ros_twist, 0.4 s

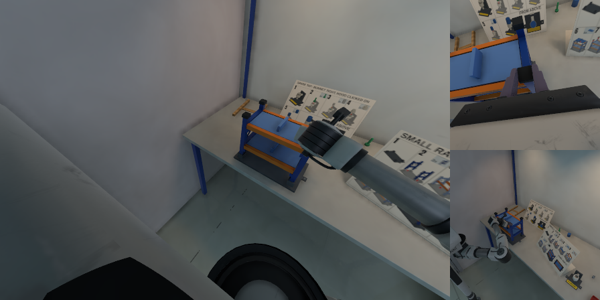R 731 -23 288, 79 -9 -60, -12 -99 -1, 28. Base. Head 32 46. Camera 238 42 641, 59 36 -72, 52 -85 0

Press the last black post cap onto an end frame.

twist: {linear: {x: -0.001, y: 0.001, z: 0.000}, angular: {x: 0.00, y: -0.02, z: 0.00}}
gripper: {position: 0.000}
cmd_vel: {linear: {x: 0.000, y: 0.000}, angular: {z: 0.000}}
head: {pan: 0.00, tilt: 0.00}
